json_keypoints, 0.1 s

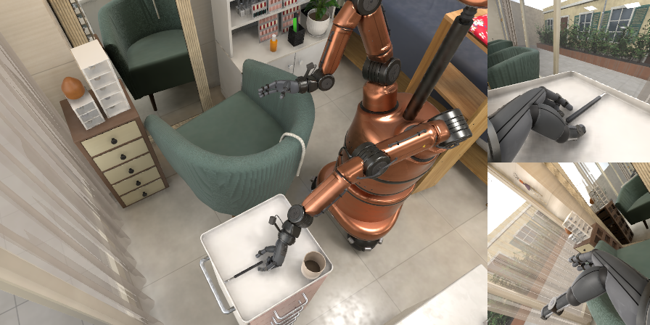R 497 -255 1050, 93 35 13, 38 -88 -28, 81, tips 13 -10 103, 18 89 104, 3 90 105, -11 90 102. L 804 190 774, 75 -29 -59, -36 -93 -1, 20, tips 13 -17 104, 13 -62 105, 5 -37 62, -8 -34 56. Camera 1000 491 1971, -25 -49 -84, -87 49 -3
{"right": {"points": [385.4, -297.4, 1034.7, 477.7, -210.6, 1064.1, 515.4, -299.6, 1036.1], "thumb": [12.5, -10.3, 103.3], "index": [17.8, 89.0, 104.3], "middle": [3.3, 89.6, 105.3], "ring": [-10.6, 89.9, 102.2]}, "left": {"points": [713.4, 224.7, 845.1, 796.7, 171.3, 774.3, 811.2, 208.8, 774.6], "thumb": [13.0, -16.6, 104.5], "index": [12.8, -62.2, 105.3], "middle": [5.4, -36.6, 62.5], "ring": [-8.4, -33.8, 55.6]}}

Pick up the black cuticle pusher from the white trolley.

{"right": {"points": [385.5, -297.2, 1034.6, 477.9, -210.4, 1064.0, 515.6, -299.4, 1036.0]}, "left": {"points": [713.5, 224.7, 840.7, 796.8, 171.1, 769.9, 811.4, 208.8, 770.1], "thumb": [11.9, -16.1, 104.4], "index": [12.8, -62.4, 105.5], "middle": [5.3, -35.9, 62.6], "ring": [-8.3, -33.8, 56.4]}}
